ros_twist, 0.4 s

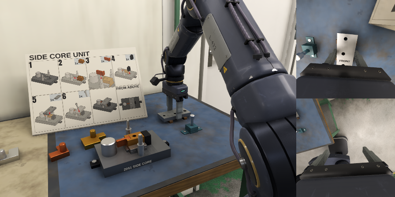R 394 -209 310, 0 0 -100, 0 -100 0, 110. L 574 177 24, 0 0 -100, 98 19 0, 56. Base. Camera -128 448 363, 91 -22 -35, -24 -97 -3

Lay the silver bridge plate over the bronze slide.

right_twist: {linear: {x: 0.000, y: 0.000, z: 0.000}, angular: {x: 0.00, y: 0.00, z: 0.00}}
right_gripper: {position: 0.110}
left_twist: {linear: {x: -0.001, y: 0.000, z: 0.000}, angular: {x: 0.00, y: 0.00, z: 0.00}}
left_gripper: {position: 0.044}
cmd_vel: {linear: {x: 0.000, y: 0.000}, angular: {z: 0.000}}
